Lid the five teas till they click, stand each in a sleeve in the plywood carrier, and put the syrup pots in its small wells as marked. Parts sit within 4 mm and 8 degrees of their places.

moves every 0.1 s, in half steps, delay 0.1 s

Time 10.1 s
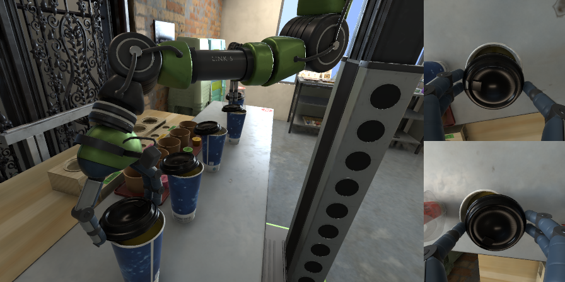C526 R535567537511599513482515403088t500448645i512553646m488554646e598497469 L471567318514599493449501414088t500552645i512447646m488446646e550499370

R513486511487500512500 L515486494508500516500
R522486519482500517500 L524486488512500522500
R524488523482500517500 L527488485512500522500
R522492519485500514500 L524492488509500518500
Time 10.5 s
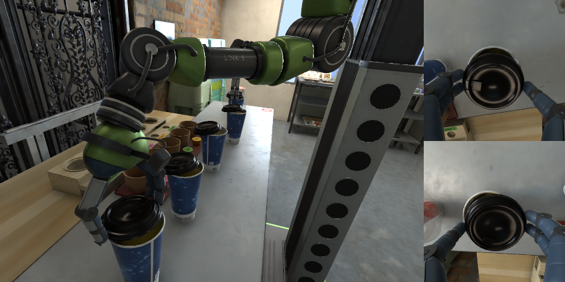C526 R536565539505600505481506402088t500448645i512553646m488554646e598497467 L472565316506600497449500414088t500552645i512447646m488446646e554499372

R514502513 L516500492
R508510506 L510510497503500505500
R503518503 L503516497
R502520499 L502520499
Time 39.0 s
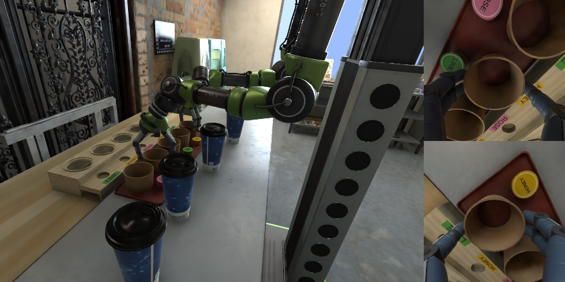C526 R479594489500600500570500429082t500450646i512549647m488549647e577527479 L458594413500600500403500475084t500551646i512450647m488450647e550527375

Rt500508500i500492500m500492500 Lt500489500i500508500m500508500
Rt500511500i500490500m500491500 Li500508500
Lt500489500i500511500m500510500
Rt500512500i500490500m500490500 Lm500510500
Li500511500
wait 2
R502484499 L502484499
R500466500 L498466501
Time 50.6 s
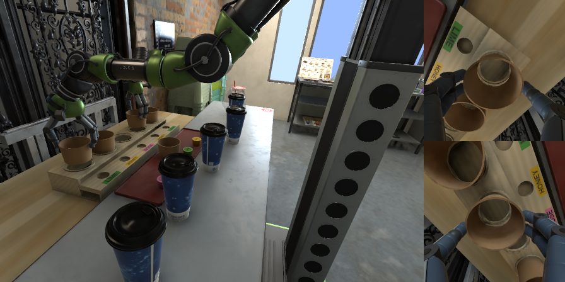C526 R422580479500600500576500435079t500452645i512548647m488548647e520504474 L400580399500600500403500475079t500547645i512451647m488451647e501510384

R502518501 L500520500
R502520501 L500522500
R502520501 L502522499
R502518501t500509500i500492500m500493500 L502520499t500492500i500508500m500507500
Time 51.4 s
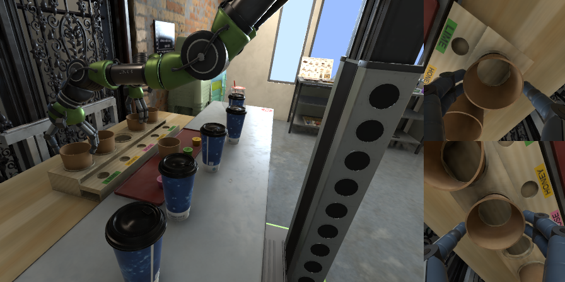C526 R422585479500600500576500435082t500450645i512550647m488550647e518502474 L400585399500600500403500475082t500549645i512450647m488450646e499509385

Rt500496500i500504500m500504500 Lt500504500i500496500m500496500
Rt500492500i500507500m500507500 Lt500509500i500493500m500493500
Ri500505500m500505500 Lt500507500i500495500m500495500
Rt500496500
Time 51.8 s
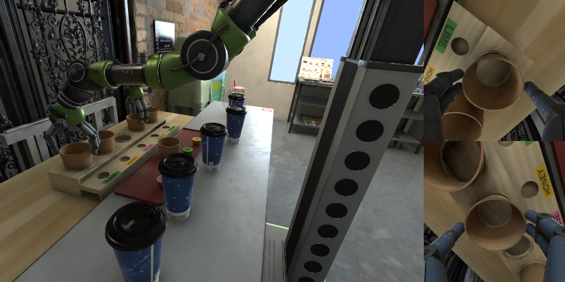C526 R422585479500600500576500435094t500444645i512555647m488555647e518502474 L400586399500600500403500475094t500556645i512444647m488444647e499509385

Lt500501500
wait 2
R502482499 L502484499
R505466503t500496500i500504500m500504500 L507468502
R524444512500506500500 L521450511
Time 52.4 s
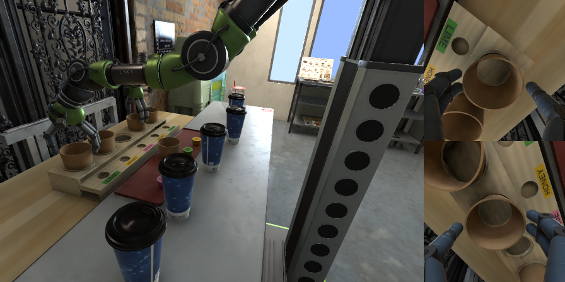C526 R422584479499600500576500435098t500442645i512557647m488557647e518502474 L400585399500600500403500475098t500558645i512443647m488443647e499509385

R548432525500514500500 L546444525
R583436540500522500500 L575456542
R609450554500530500500i500501500 L602476558
R626464564499534498500m500501500 L617494567
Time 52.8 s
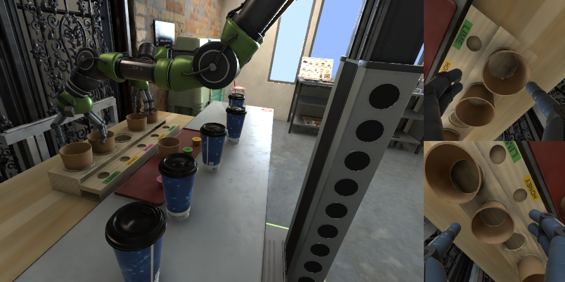C526 R429575483499600500571501430105t500438646i512560647m488560647e527509475 L407577403500600500403500475098t500558645i512443647m488443647e506513385

R631470567499536498500 L622504571
R632472569499536498500 L622508571
R631474567501536498500 L622508571
R631474567501536498500 L624508571
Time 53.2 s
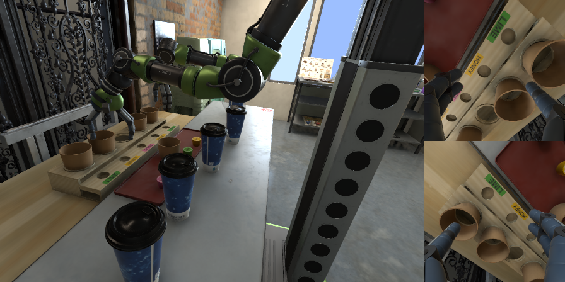C526 R449570493499600500557500417106t500438646i512561647m488561647e544520478 L426578415499600500403499475098t500558645i512443647m488443647e521521385

R631474567501538498500 L624508571500498500500
R632472569499538498500 L624508571
R631474567499538498500 L624508571
R629474566499536498500 L619508568
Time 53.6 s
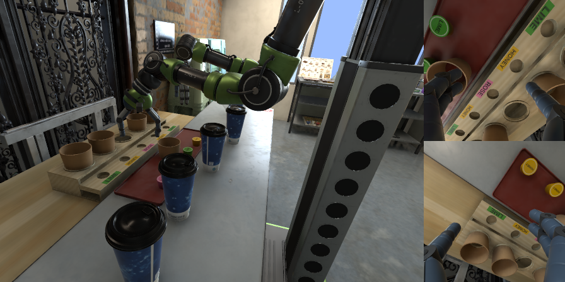C526 R467566503499600500541500409106t500438646i512561647m488561647e560525480 L443579425499600500403499475098t500558645i512443647m488443647e534525384

R621476561501534498500 L612508564
R600480550502528499500 L590506551
R574486537502520499500 L565504537
R542490520 L539502521
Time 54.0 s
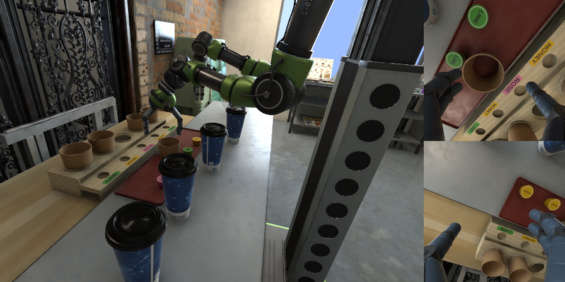C526 R488562514499600500522500402106t500438646i512561647m488561647e573527480 L462580436499600500403499475098t500558645i512443647m488443647e543526382

R521494509501506498500 L519500509
hold
hold
R502500499500500500500
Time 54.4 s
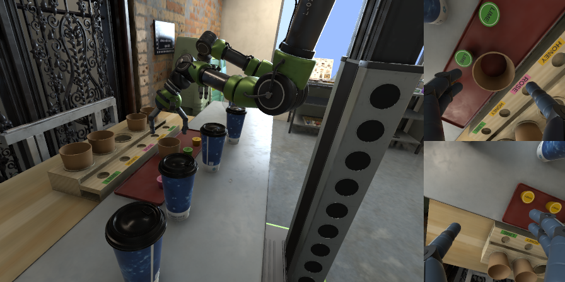C526 R491561515500600500518500402106t500438646i512561647m488561647e577527480 L465581438500600500403500474098t500558645i512443647m488443647e544527382

hold
hold
L502514499
L501530502
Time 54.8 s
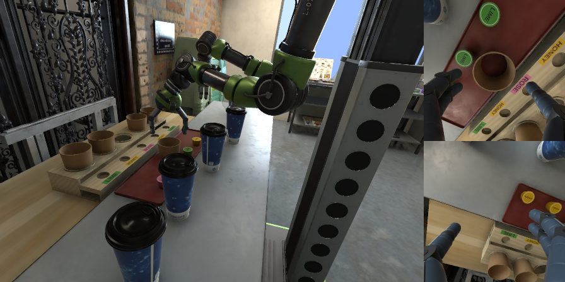C526 R491562516500600500518500402106t500438646i512561647m488561647e577527480 L465581438500600500403500475098t500558645i512443647m488443647e544527382

L501548502
L501558502
L502558499
L502550499
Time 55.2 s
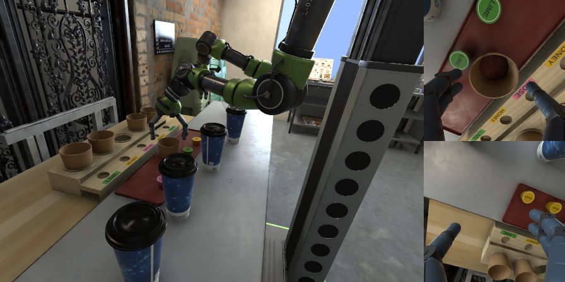C526 R491562516500600500518500402106t500438646i512561647m488561647e577527480 L465588438500600500403500475098t500558645i512443647m488443647e544526382

L502532499
hold
hold
Lt500495500i500504500m500504500
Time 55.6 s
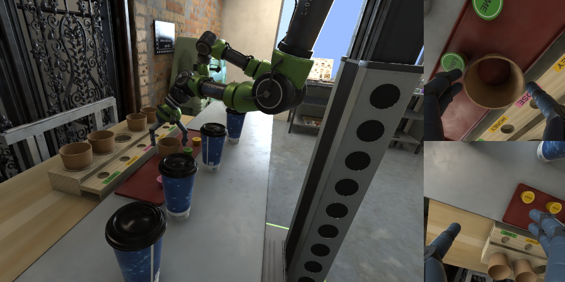C526 R491562516500600500518500402106t500438646i512561647m488561647e577527480 L465594439500600500403500475098t500558645i512443647m488443647e543526383

Lt500487500i500512500m500512500
Li500512500m500512500
Lt500497500i500502500m500502500
Lt500495500i500503500m500503500
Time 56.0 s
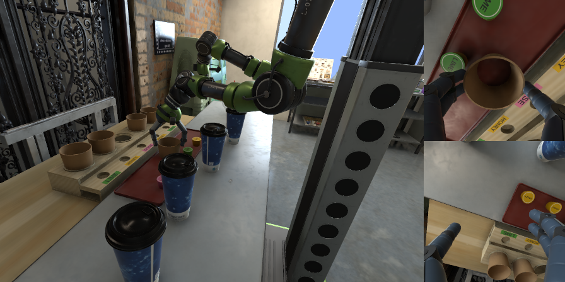C526 R491562516500600500518500402106t500438646i512561647m488561647e577527480 L465594439500600500403500475082t500549645i512450647m488451646e543526383

Lt500490500i500507500m500506500
Lt500488500i500509500m500508500
Lt500487500i500511500m500511500
Li500512500
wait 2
L502484499
L500466500
L486438504
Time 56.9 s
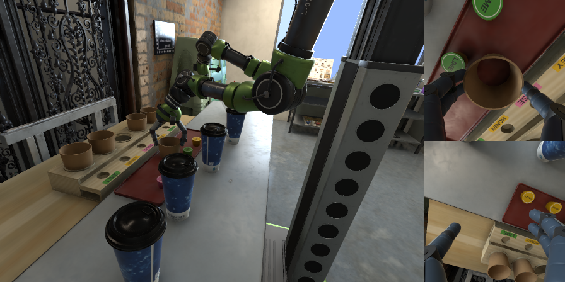C526 R491562516500600500518500402106t500438646i512561647m488561647e577527480 L465593439500600500403500475079t500548645i512451647m488452647e544526383

L469418508
L432424518
L401448526499500498500
L377472534
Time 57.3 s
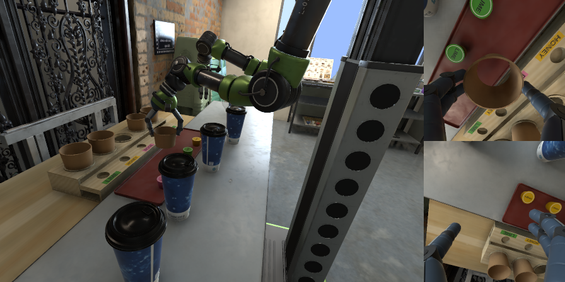C526 R492562515500600500518500402106t500438646i512561647m488561647e577527480 L459582440499600500403500475079t500548645i512451647m488452647e541526385

L367486537
L363492538
L363494536
L367498537
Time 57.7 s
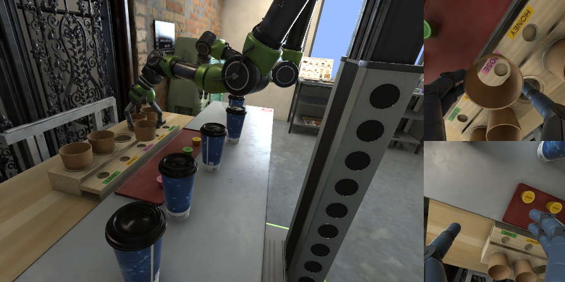C526 R491562516500600500518500402106t500438646i512561647m488561647e577527480 L438580446501600500403501475079t500548645i512451647m488452647e525520396

L374500533
L399502526
L428500519
L461500510
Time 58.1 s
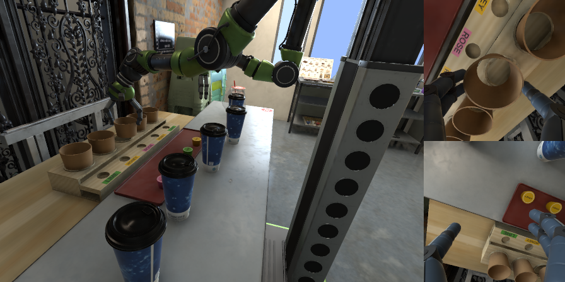C526 R491562516500600500518500402106t500438646i512561647m488561647e577527480 L419580452501600499403501475079t500548645i512451647m488452647e506506407

hold
hold
hold
hold
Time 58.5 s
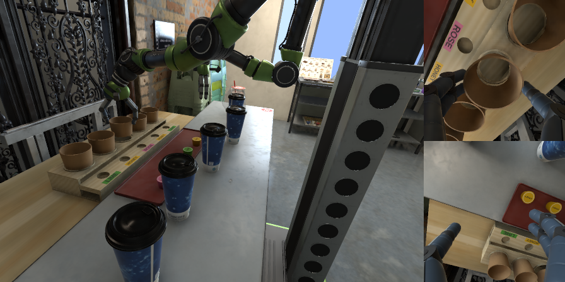C526 R491562516500600500518500402106t500438646i512561647m488561647e577527480 L415580453501600500403501475079t500548645i512451647m488452647e500501410

hold
hold
L499506498
L499514498
L499520498
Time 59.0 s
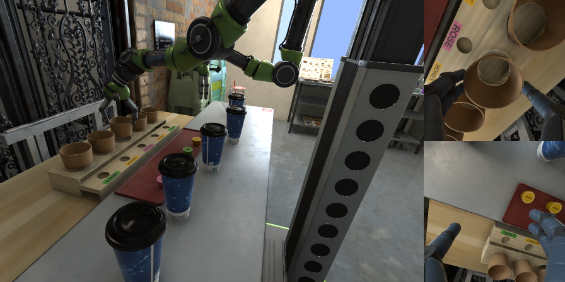C526 R491562516500600500518500402106t500438646i512561647m488561647e577527480 L415581453500600500403500475079t500548645i512451647m488452647e500501410

L499520498
L501520498
L501516498t500491500i500508500m500508500
L501510498t500497500i500503500m500503500
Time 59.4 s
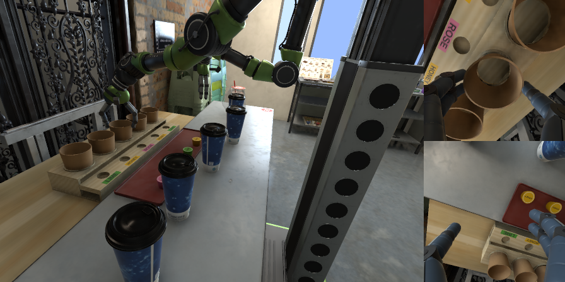C526 R491562516500600500518500402106t500438646i512561647m488561647e577527480 L414584453501600500403500475079t500548645i512451647m488452647e498499411

L502504499t500501500i500499500m500499500
Lt500502500i500498500m500498500
Lt500503500i500497500m500497500
Lt500504500i500496500m500496500
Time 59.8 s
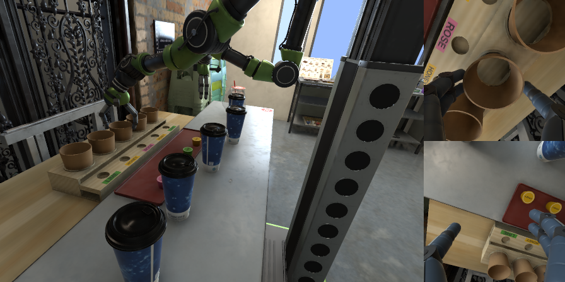C526 R491562516500600500518500402106t500438646i512561647m488561647e577527480 L414586453500600500403500475083t500550645i512449647m488450647e497497411

Lt500508500i500493500m500493500
Li500496500m500495500
hold
hold
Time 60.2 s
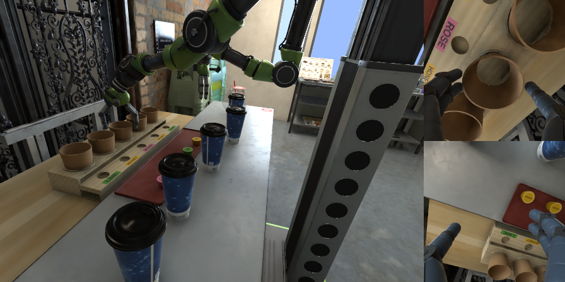C526 R491562516500600500518500402106t500438646i512561647m488561647e577527480 L414586453500600500403500475097t500558645i512444647m488444647e497497411

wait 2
R504498501 L503482497
R509496502500502500500 L505464495t500504500i500496500m500496500
R519496508500504500500 L517442477500494500500m500495500
R528494511500508500500 L533430454500488500500i500496500
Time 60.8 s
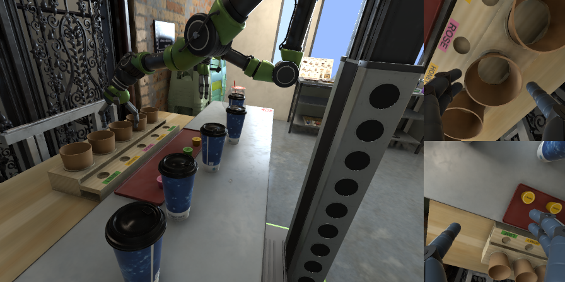C526 R492562516500600500518500402106t500438646i512561647m488561647e577527480 L415583453500600500403500475101t500560645i512442647m488442647e499499411

R538494517500510500500 L557436425500478500500
R547494521500514500500 L576446402500472500500
R556494525500516500500 L587458388500468500500
R561492529500516500500 L591464383500466500500
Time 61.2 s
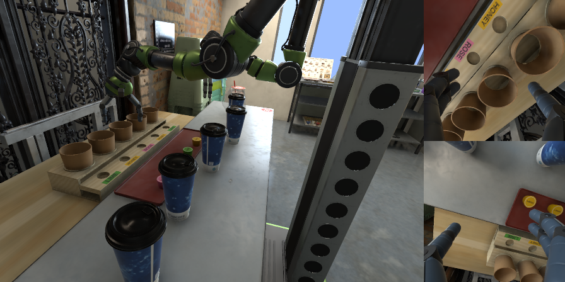C526 R498561519500600500512500401106t500438646i512561647m488561647e580528479 L423573441500600500407500464106t500562645i512439647m488439647e510511402

R566492532500518500500 L591468381499464498500
R566492532502518499500 L591468381499464498500
R566492532502518499500 L591468381499464498500
R566494532502518499500 L590468379499464498500
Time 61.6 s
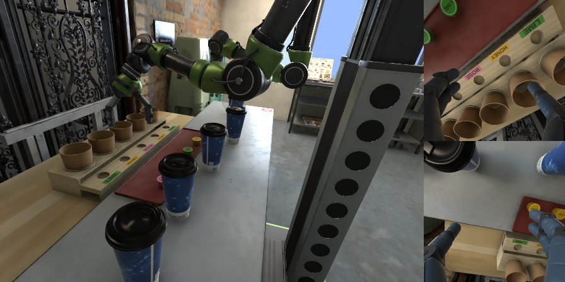C526 R508560524499600500502500400106t500438646i512561647m488561647e586528478 L437568423500600501415500447106t500562645i512439647m488439647e524521390

R566492532500518500500 L590468379498464499500
R566492532500518500500 L590470379498464499500
R566492532499518498500 L591470381498464499500
R567494534501518498500 L591472381499464498500
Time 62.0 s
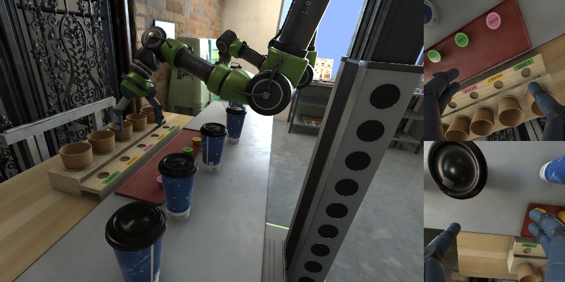C526 R518559529499600500493500400106t500438646i512561647m488561647e591527475 L451563404500600501427500431106t500562645i512439647m488439647e538526380

R567492534502518499500 L591474381499464498500
R566494532502518499500 L590478379500464500500
R564492531500518500500 L592484379498464501500
R559494528500516500500 L592488379498464499500
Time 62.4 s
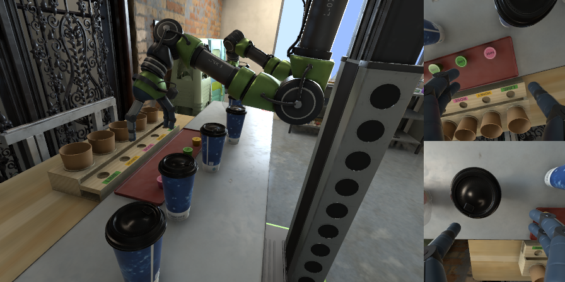C526 R528558535499600500483500401106t500438646i512561647m488561647e594527471 L465559386499600501442501419106t500562645i512439647m488439647e552528373

R552494524500514500500 L589492382498464499500
R542496520501512498500 L585494389498466499500
R531496515 L569496410498472499500
R521498511501506498500 L553498434498480501500
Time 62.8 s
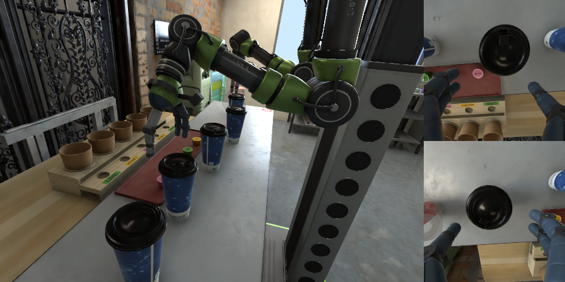C526 R536557539500600500475500403106t500438646i512561647m488561647e595526468 L479558367500600501459501409106t500562645i512439647m488439647e566527370

L531498461
R505498503500502500500
L504500493499498498500
L501500498
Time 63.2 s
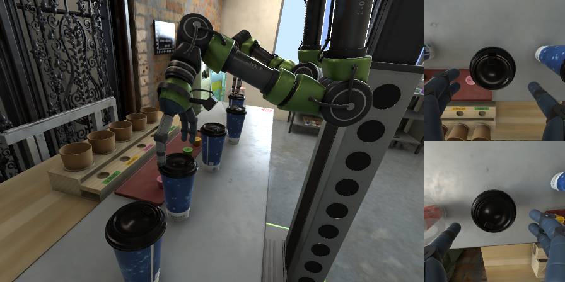C526 R538557540500600500473500404106t500438646i512561647m488561647e595526468 L484557361499600500464500407106t500562645i512439647m488439647e573526371

R502500499
hold
R502506499 L502504499
R502514501 L504514499
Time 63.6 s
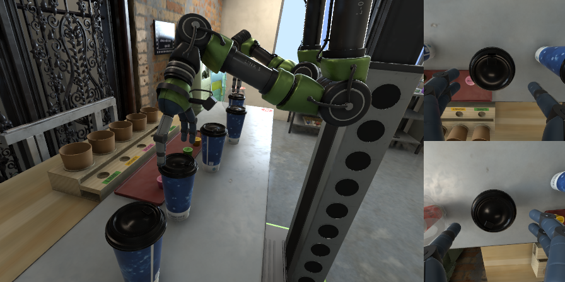C526 R538557540500600500473500404106t500438646i512561647m488561647e595526468 L484557361500600500465500406106t500562645i512439647m488439647e572526371

R502530501 L504528501
R505544503 L506544500
R505554503 L507554502
R505558503 L504556501
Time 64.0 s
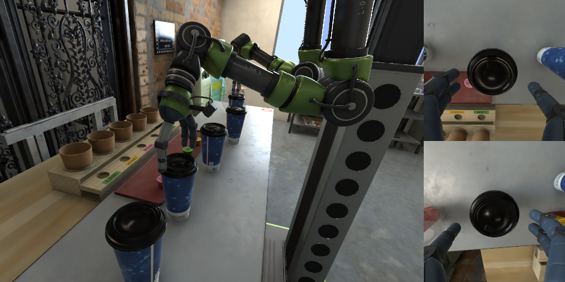C526 R538562540500600500473500404106t500438646i512561647m488561647e595526467 L484562361500600500465500406106t500562645i512439647m488439647e574526371

R502552501501500502500 L504552501
R502544499 L502542499
R500532500 L502530499
L502518499
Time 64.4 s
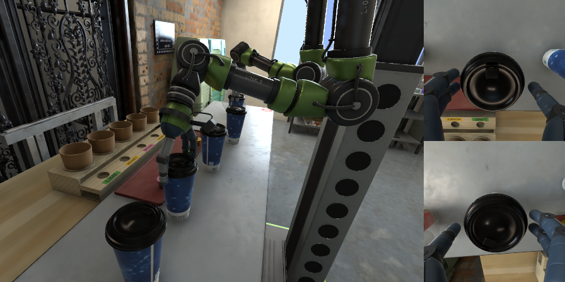C526 R538570541500600500473500404106t500438646i512561647m488561647e596526466 L485570361500600500465500406106t500562645i512439647m488439647e576525370

R502508499
hold
Rt500508500i500492500m500492500 Lt500491500i500508500m500508500
Rt500512500i500489500m500489500 Lt500488500i500511500m500512500
